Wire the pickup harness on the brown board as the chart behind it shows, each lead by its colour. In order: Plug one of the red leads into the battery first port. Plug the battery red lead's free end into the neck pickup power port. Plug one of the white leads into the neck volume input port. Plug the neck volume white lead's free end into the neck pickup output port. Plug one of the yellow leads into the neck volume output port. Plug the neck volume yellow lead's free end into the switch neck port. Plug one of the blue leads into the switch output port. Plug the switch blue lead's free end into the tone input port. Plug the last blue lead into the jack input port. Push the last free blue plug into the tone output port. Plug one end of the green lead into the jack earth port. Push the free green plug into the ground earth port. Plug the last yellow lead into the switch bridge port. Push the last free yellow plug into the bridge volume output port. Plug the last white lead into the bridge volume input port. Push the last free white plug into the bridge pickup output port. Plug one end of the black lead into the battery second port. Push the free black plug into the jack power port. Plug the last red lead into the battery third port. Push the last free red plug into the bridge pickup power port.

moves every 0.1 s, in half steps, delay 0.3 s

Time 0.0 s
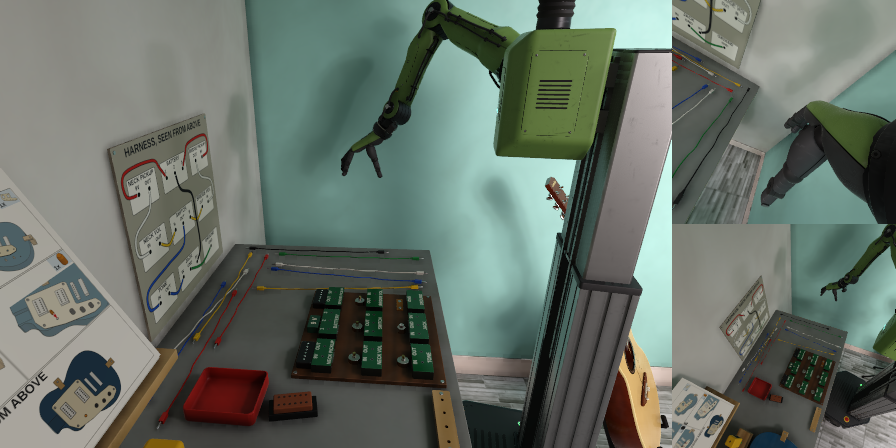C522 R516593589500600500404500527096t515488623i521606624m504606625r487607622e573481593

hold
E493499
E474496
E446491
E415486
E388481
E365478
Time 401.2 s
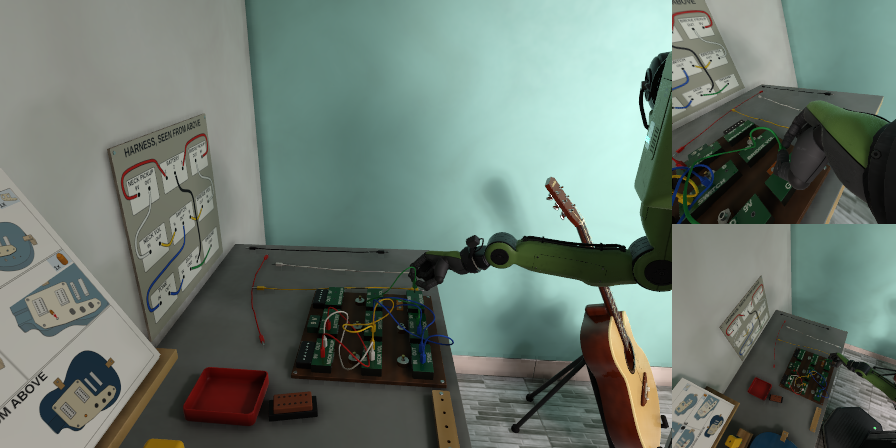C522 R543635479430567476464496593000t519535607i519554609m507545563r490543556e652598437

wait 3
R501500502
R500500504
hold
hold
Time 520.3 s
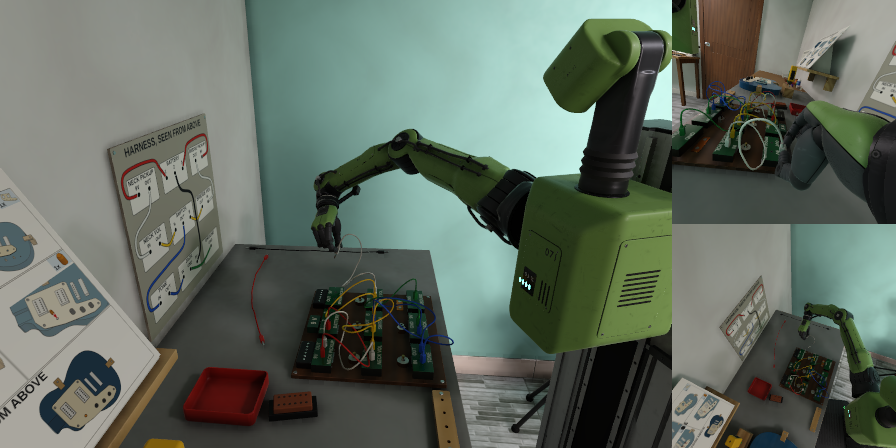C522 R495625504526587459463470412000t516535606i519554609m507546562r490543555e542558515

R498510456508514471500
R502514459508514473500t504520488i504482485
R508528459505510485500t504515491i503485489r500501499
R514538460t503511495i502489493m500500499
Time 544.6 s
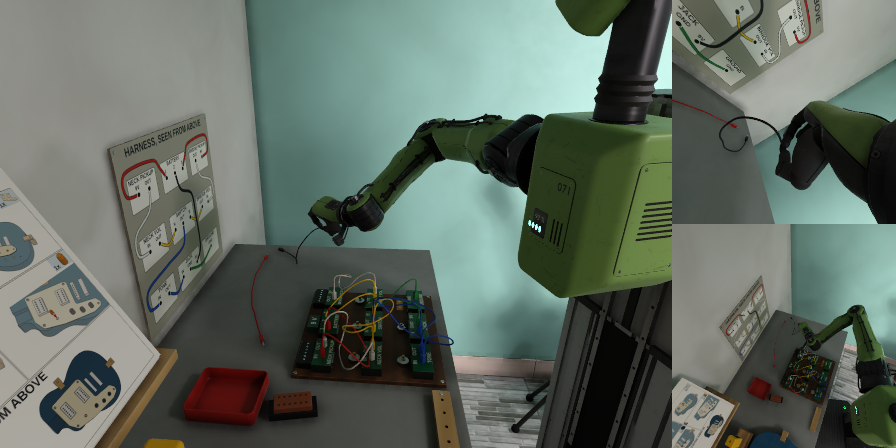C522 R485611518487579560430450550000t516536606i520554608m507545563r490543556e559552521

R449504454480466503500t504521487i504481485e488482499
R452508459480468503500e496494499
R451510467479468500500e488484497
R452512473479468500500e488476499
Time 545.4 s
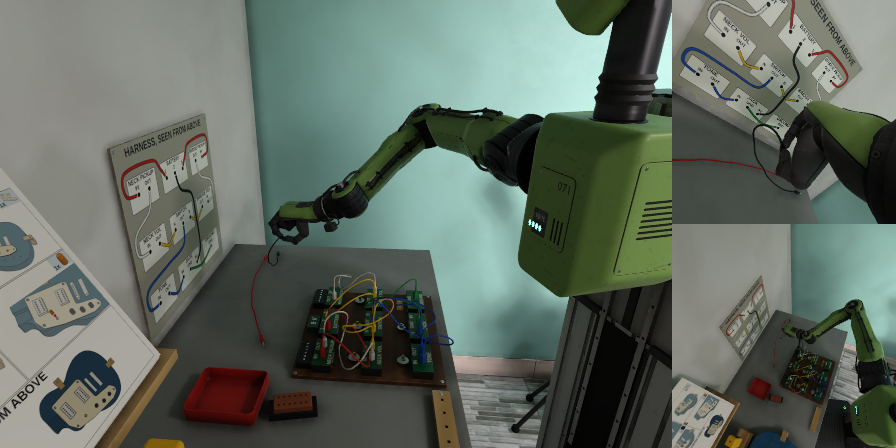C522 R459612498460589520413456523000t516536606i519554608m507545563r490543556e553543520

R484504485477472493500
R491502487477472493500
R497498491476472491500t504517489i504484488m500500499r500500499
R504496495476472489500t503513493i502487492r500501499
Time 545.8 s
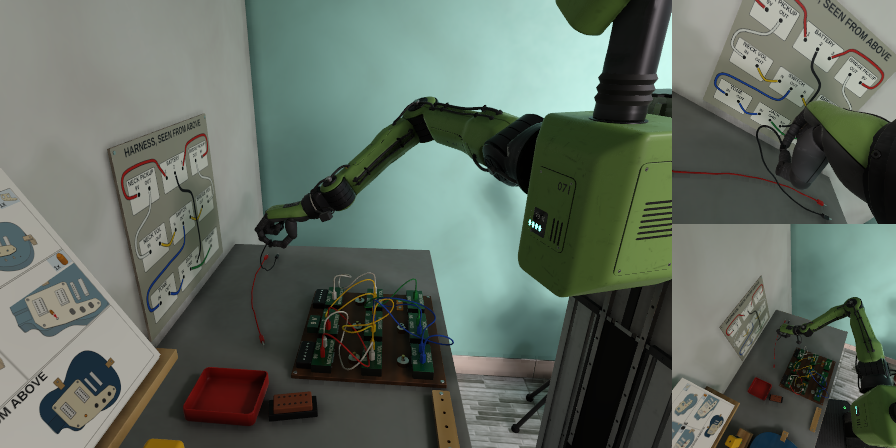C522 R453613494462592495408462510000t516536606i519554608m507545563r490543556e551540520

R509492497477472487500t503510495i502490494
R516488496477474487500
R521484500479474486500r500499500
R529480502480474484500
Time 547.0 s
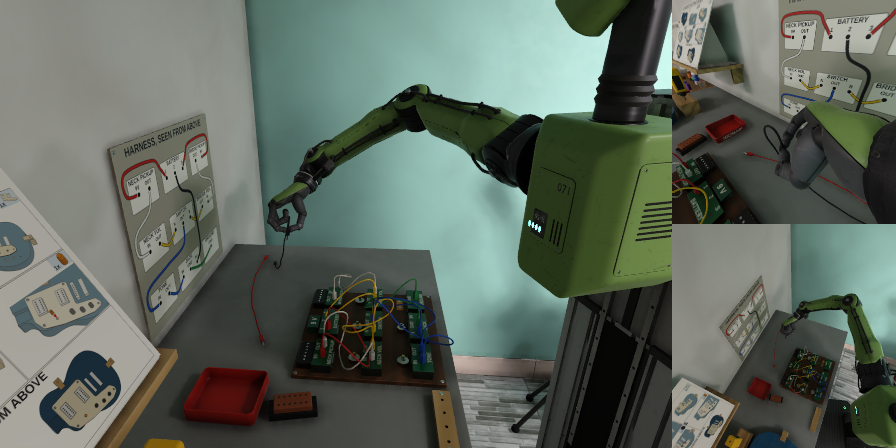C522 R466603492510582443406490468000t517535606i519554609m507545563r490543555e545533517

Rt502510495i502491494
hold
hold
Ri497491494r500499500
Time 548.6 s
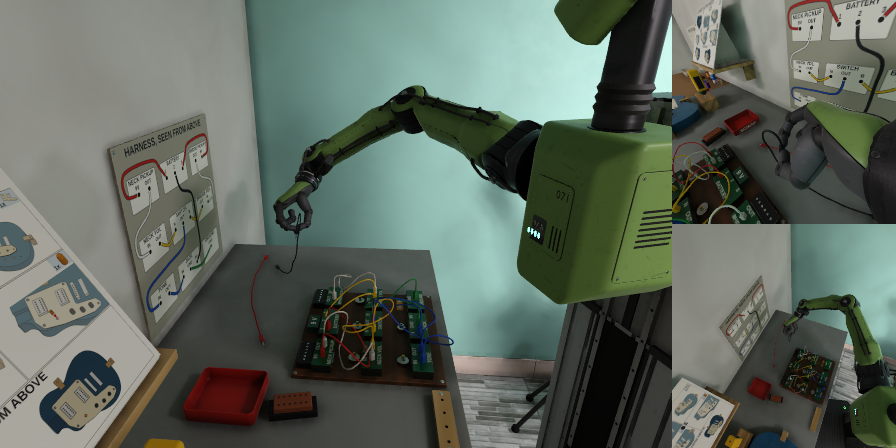C522 R471605493521579442407496462000t517536606i524553608m507545563r490543555e543535516

R500542500498498499500e500542500
R499542502e500542500
R498546501t504511494i497490493e500544500
R498544499e500542500
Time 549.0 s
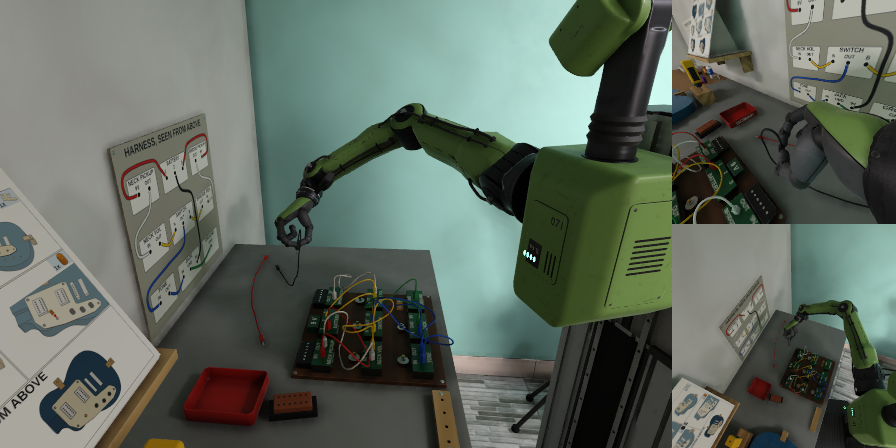C522 R471616492520579442407497463000t517535606i524553608m507545563r490543555e543545516

R498544499e500542500
R498540499i500491494e500542500
R498532499e498538499
R498518499e498524499
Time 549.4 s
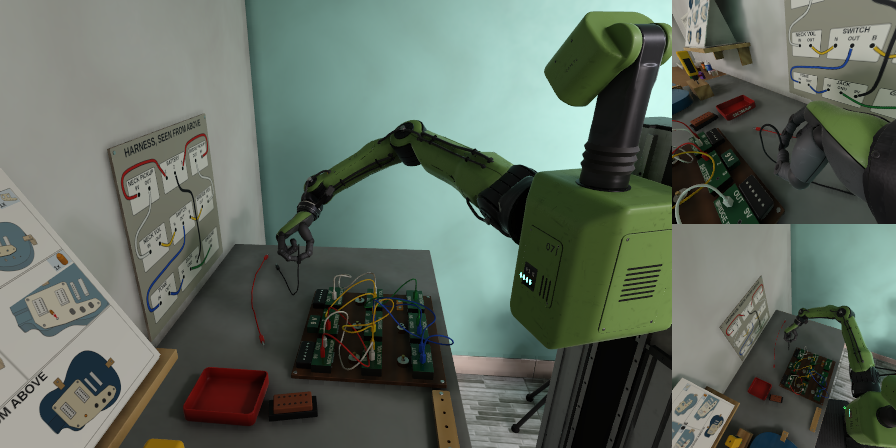C522 R471625493521579442407496462000t519535606i521554608m507545563r490543555e544555516

hold
hold
R507488498501490504500
R512480495499480510500
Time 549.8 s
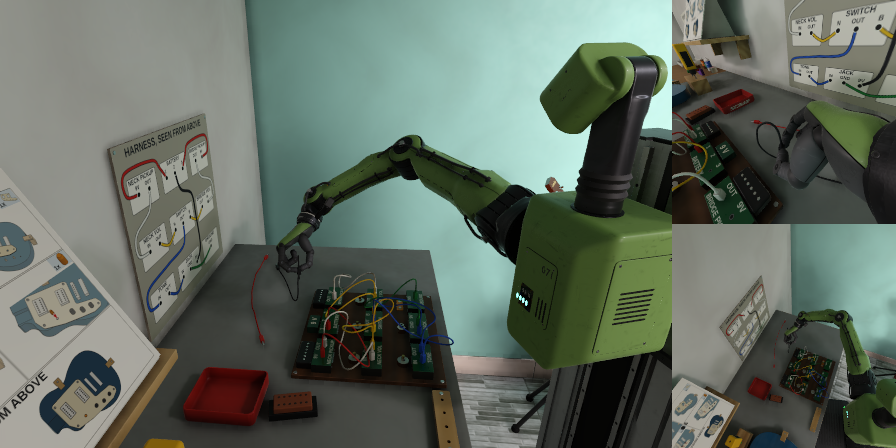C522 R471632493521578441408496462000t519535606i521554608m507545563r490543555e543563516

R517476492500474515500
R523480492499470516500
R523480492499470518500
R524480490497470518500
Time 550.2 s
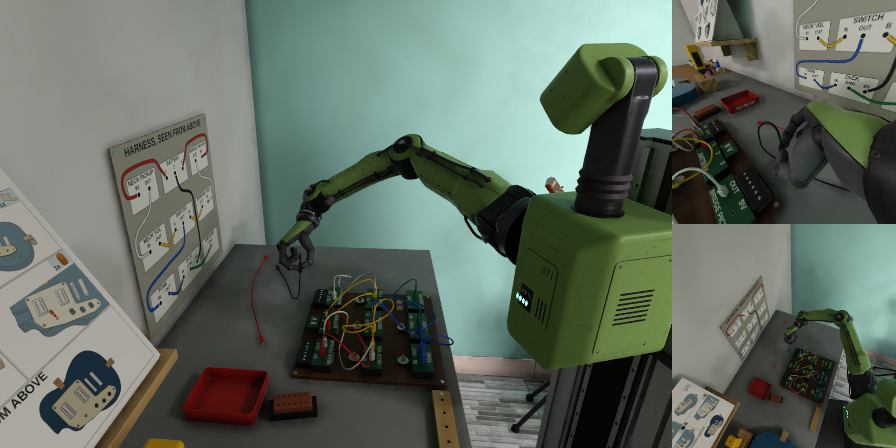C522 R472630492522579443411493455000t519535606i521554608m507545563r490543555e543562516

R522480488497470516500
R522482488497470516500
R521482485497470518500
R520480483496470520500
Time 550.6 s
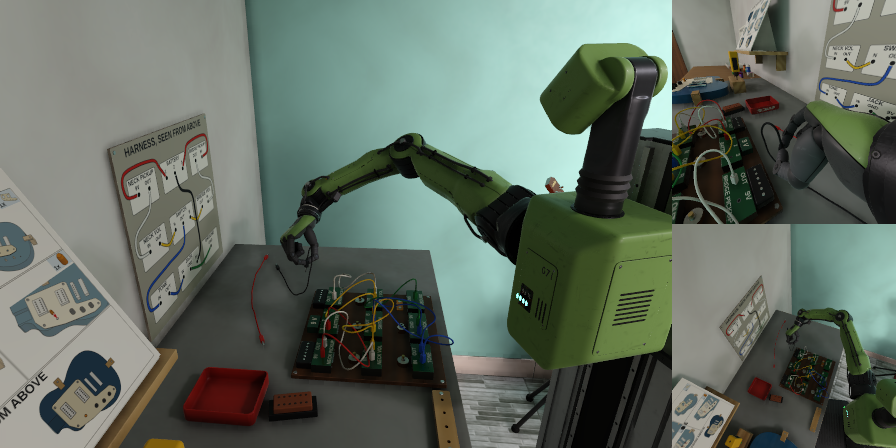C522 R477625490524582448427480434000t519535606i521554608m507545563r490543555e543561515

R518478480494470519500
R518478476497472518500
R515478465497472516500
R513480450500472515500
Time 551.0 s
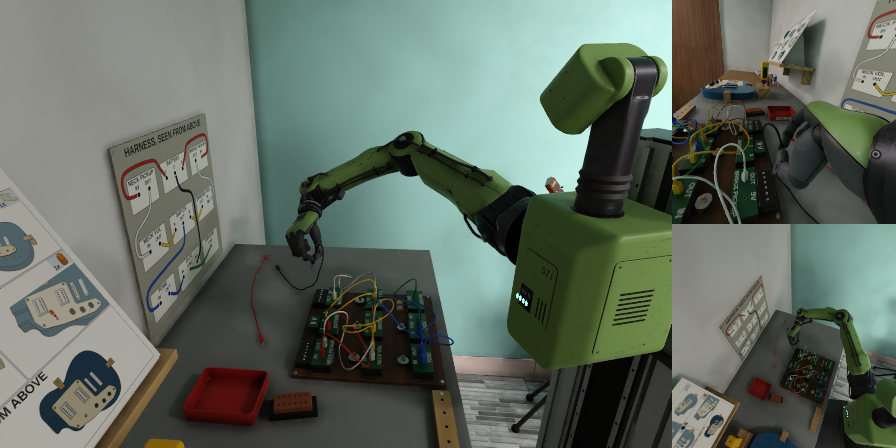C522 R481621488524584451445470422000t519535606i521554608m507545563r490543555e543560515

R512486431502476507500
R516492419505482497500
R515504434506496485500t502512493i500490494r500500501
R514514454507510475500t502514492i500488493
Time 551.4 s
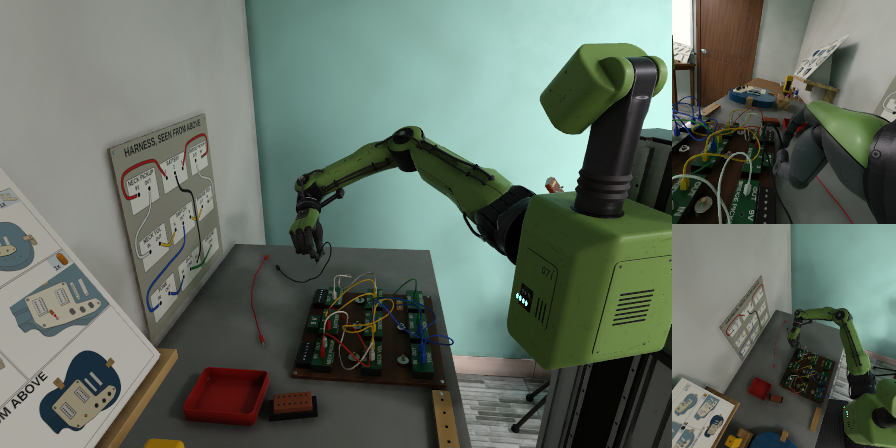C522 R484617480523586455468463413000t519535606i521554608m507545563r490543555e541556513

R512524468507518471500t502516490i501486491
R508528473508520471500t502512493i502490494m500500499r500500499
R509530476510518472500t501511494i501491495
R512532474510518472500
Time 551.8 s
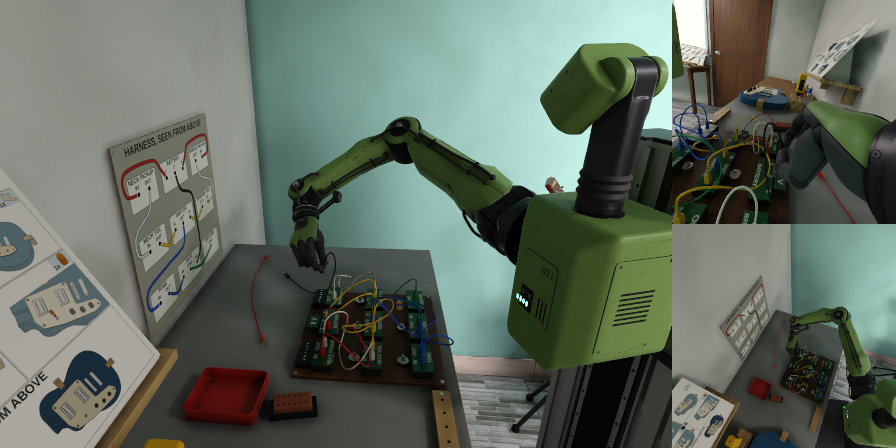C522 R487617466534585460468471410000t520535606i519554609m507545563r490543556e538551510

R516534475508516473500
R517534478507514475500
R511538484508512488500
R503540488508508500500
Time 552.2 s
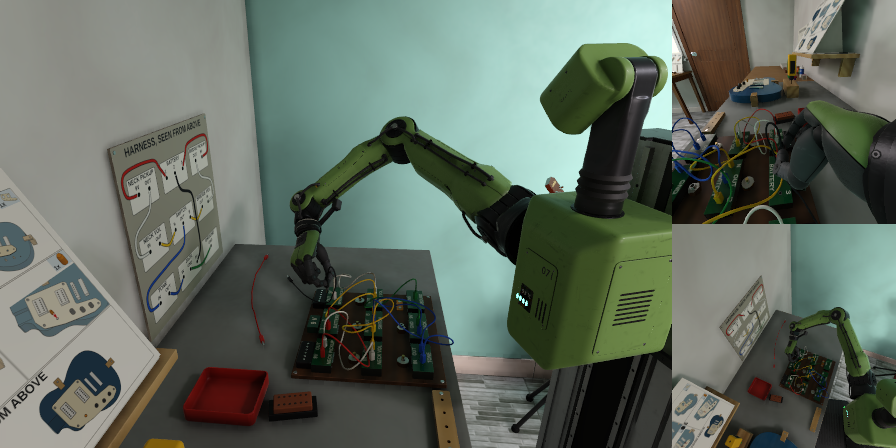C522 R490624460547579461451486414000t519535606i519555609m507545562r490543555e536551509

R500532494505506506500
R501522498503504505500
R500512500
R501504498502500501500
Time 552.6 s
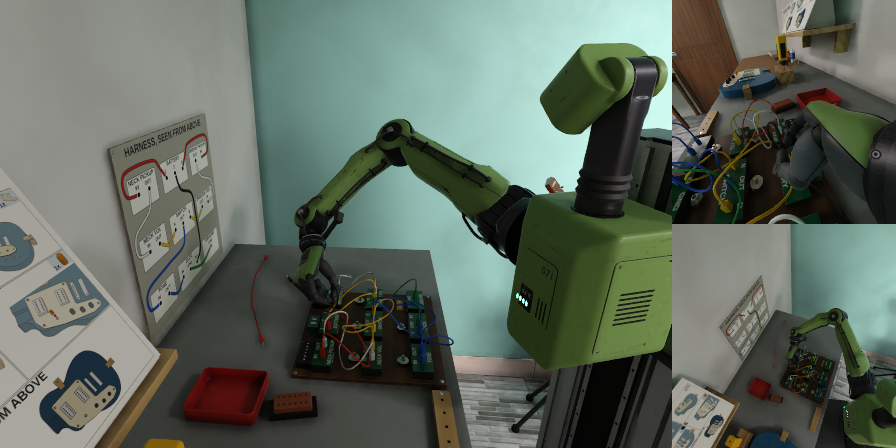C522 R493632457551576461443497418000t519535606i519555609m507545562r490543555e534552508

hold
hold
R507486506496492499500
R513472514493482496500
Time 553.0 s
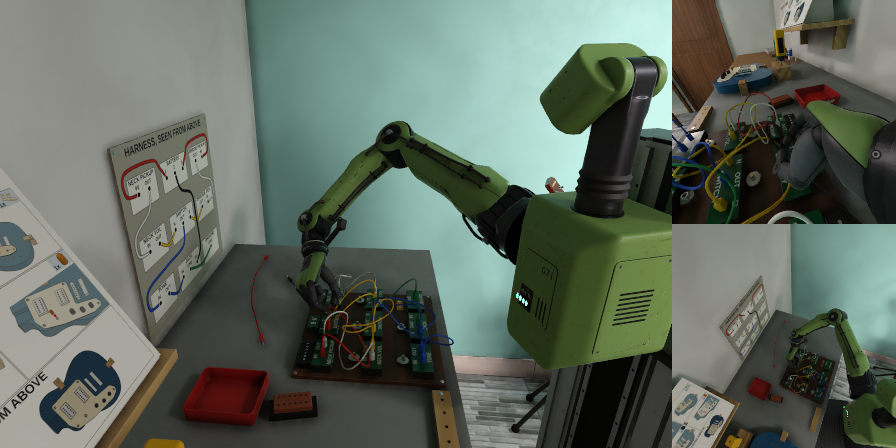C522 R493635456549578461441497419000t519535606i519555609m507545562r490543555e534553508

R522466519492476491500
R529472521490474491500t500512494i502490494m500500501r500500501
R523496515493486494500t500514492i502488492
R513518506499498498500t501516490i503486490
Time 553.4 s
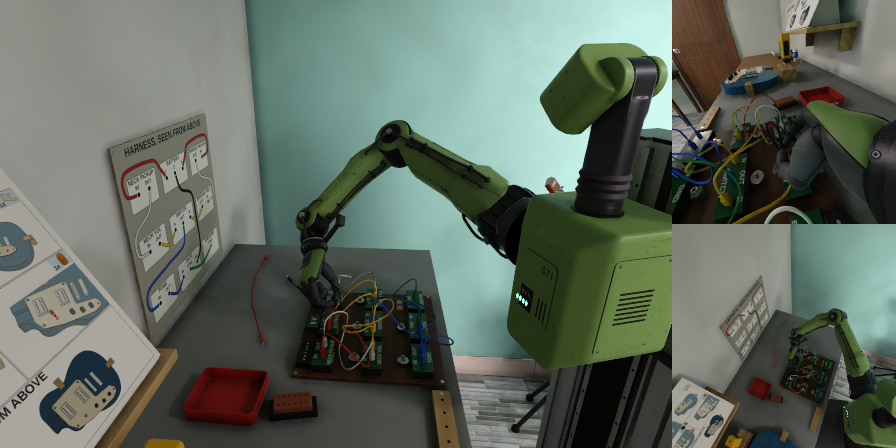C522 R495631458554575463449495414000t519535606i519555609m507545562r490543555e533552507

R498528493505510504500t501515491i501486491
R482528484508518507500t501510495i501489493m500500499r500501499
R477524485508520507500
R481518488507518506500
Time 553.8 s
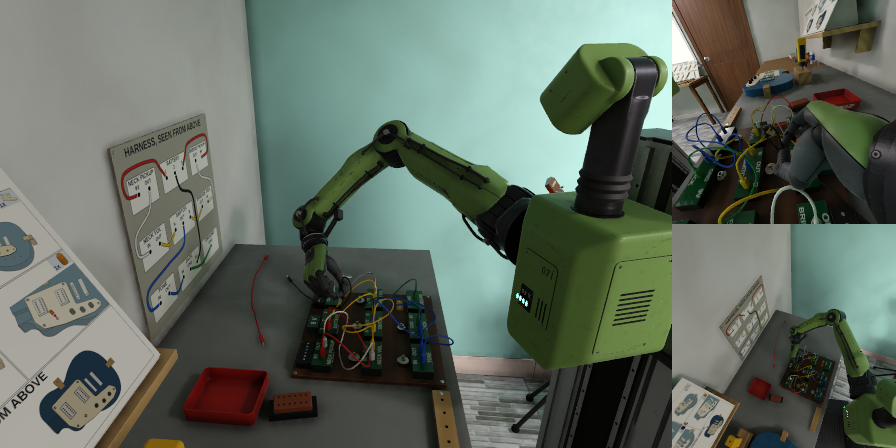C522 R499631461560572465456493411000t518536606i520555609m507545563r490543556e532553507

R487510494503510505500r500499501
R494502498501504502500
hold
R501500498
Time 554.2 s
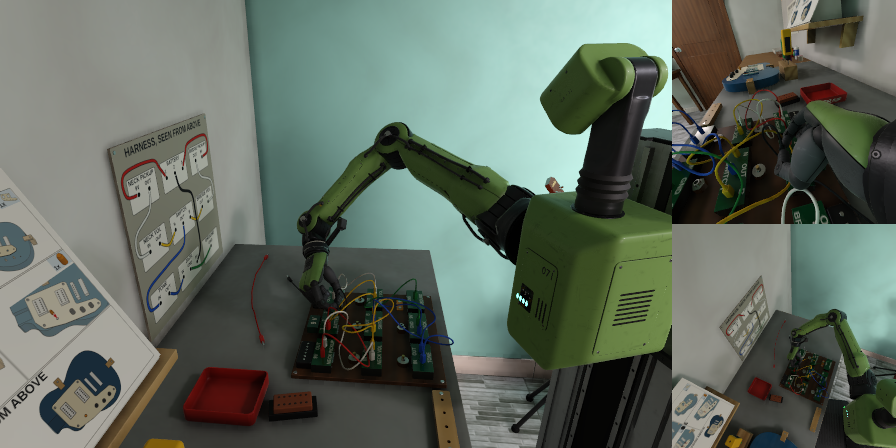C522 R495636458552577462444496417000t518536606i520554609m507545562r490544555e533554508

hold
hold
hold
hold
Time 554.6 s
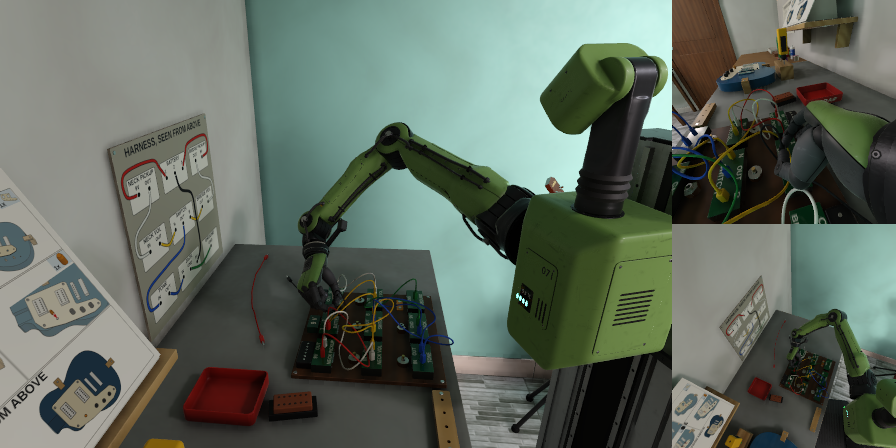C522 R494637458550577461443496418000t518536606i520554609m507545562r490543556e534554509

hold
hold
hold
hold
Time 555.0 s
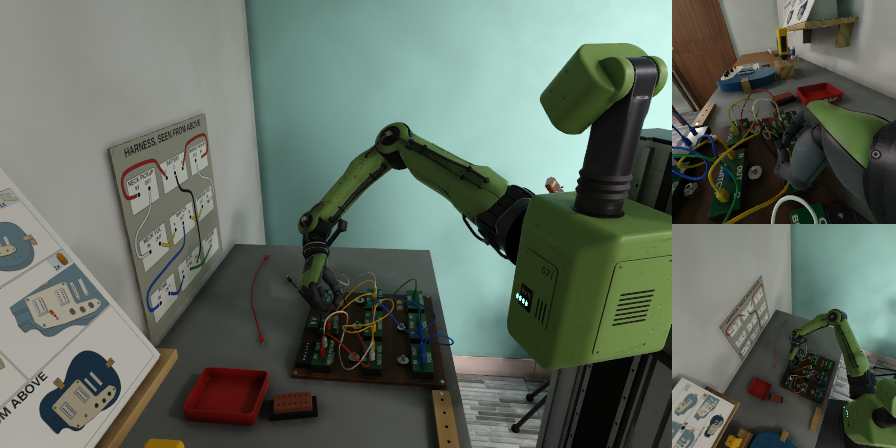C522 R494637458550577461443496418000t518536606i520554608m507545562r490543556e534554509

hold
hold
hold
hold
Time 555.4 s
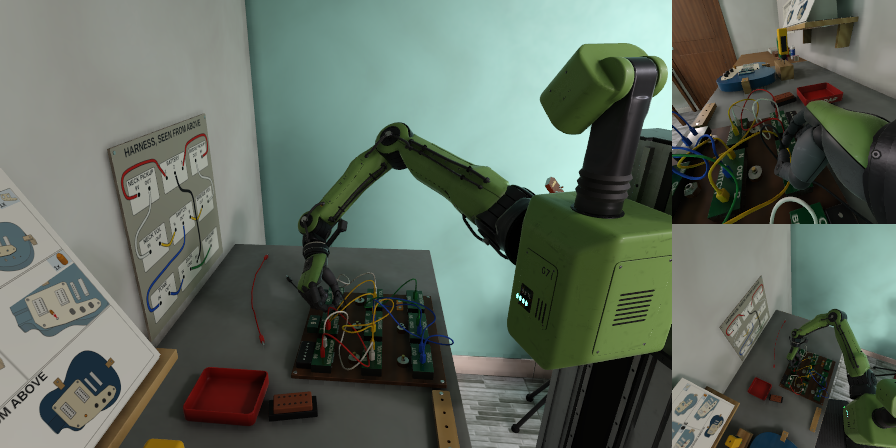C522 R494637458550577461443496418000t518536606i520554608m507545562r490543556e534554509

hold
hold
hold
hold
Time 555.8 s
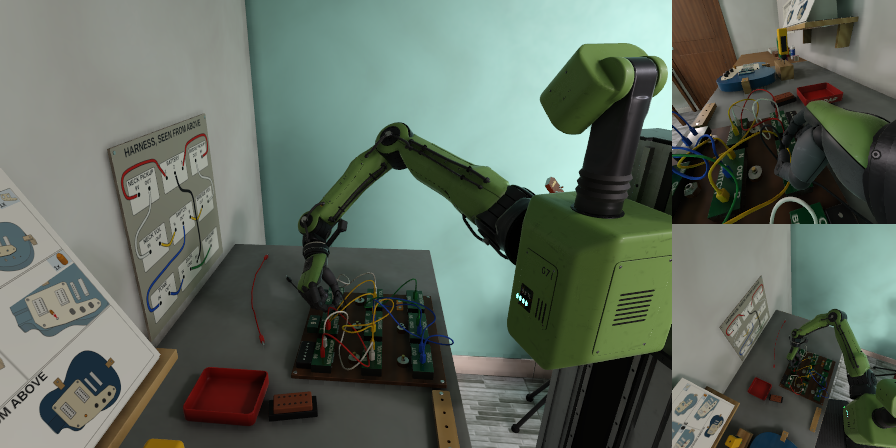C522 R494637458550577461443496418000t517536606i520554608m507545562r490543556e534554509

hold
hold
hold
hold
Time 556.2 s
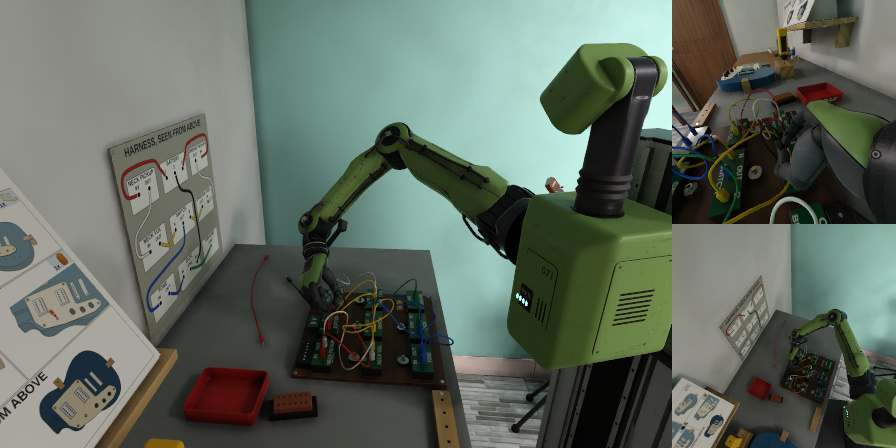C522 R494637458550577461443496418000t517536606i520554608m507545562r490543556e534554509

hold
hold
hold
hold
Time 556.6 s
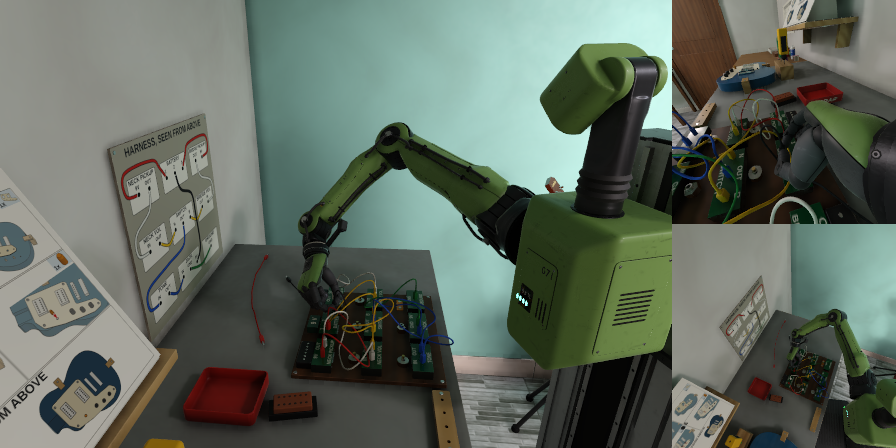C522 R494637458550577461443496418000t517536606i520554608m507545562r490543556e534554509

hold
hold
hold
hold
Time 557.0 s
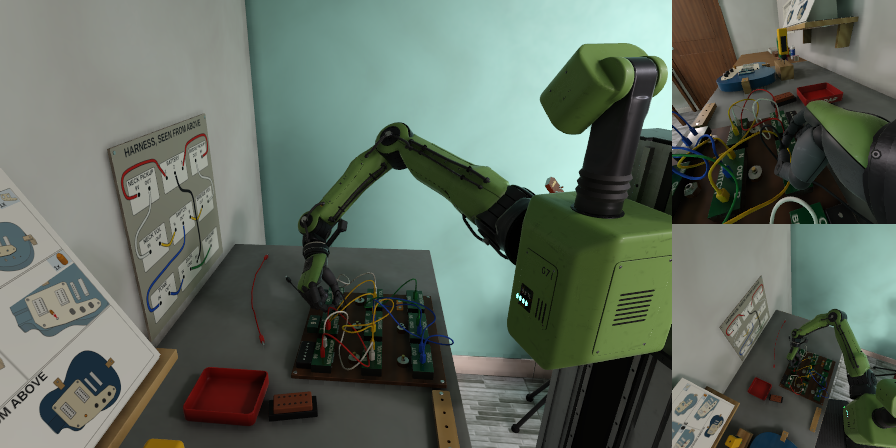C522 R494637458550577461443496418000t517536606i520554608m507545562r490543556e534554509

hold
hold
hold
hold
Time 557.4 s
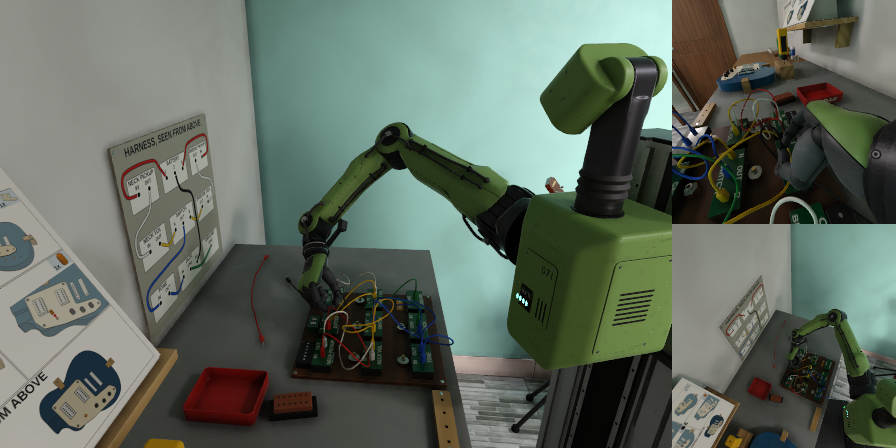C522 R494637458550577461443496418000t517536606i520554608m507545562r490543556e534554509

hold
hold
hold
hold
